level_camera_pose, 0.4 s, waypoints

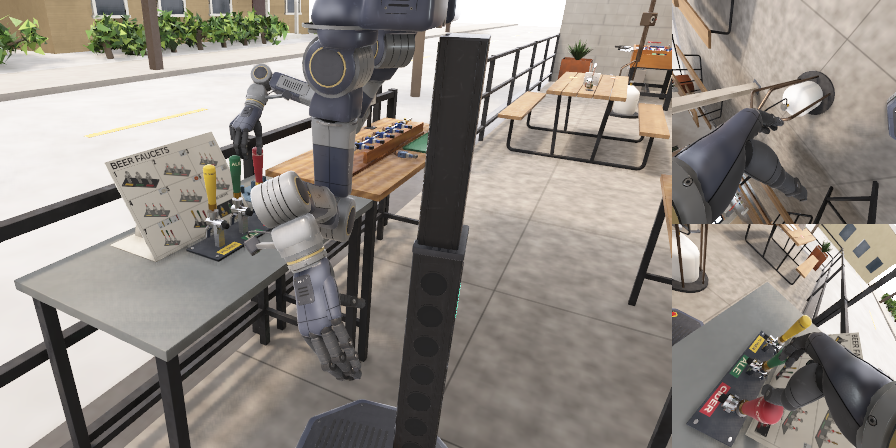R -253 433 1451, 0 100 0, -42 0 -91, 45, tips 28 17 124, 23 79 125, 6 75 125, -10 40 66, -21 39 60. L 35 469 609, 69 69 23, 22 -49 84, 96, tips 15 12 123, 21 -106 124, 4 -106 125, -13 -107 122, -28 -104 102. Base. Camera 682, 1 42 91, 100 -3 0
R437608613500600500458500409045t500500500i500500500m500500500r500500500l500500500 L509617402569569523522451584096t500500500i500500500m500500500r500500500l500500500 B500500500

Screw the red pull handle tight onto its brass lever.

R436608618500600500474500404048t484499500i500501500m500506501r500500498l500500499 L508617402569569523522451584096 B500500501
